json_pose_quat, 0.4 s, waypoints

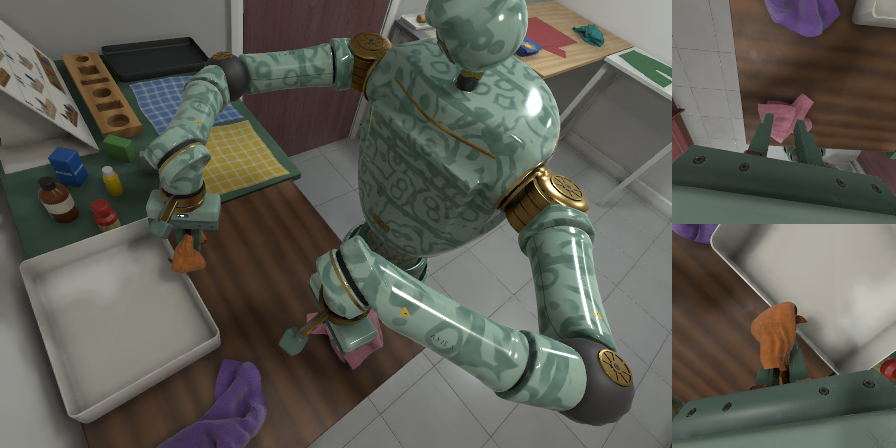R 597 -126 106, 8 12 -99, 83 -55 0, 13. L 492 168 171, -12 -2 -99, -18 -98 4, 30. Base. Camera 714 263 716, -51 -37 -78, -76 62 21
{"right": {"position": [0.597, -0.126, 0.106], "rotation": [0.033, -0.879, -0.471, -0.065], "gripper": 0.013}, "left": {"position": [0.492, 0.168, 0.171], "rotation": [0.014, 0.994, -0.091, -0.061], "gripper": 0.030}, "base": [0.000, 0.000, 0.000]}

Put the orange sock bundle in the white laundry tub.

{"right": {"position": [0.677, -0.161, 0.115], "rotation": [-0.037, -0.963, -0.233, -0.133], "gripper": 0.006}}
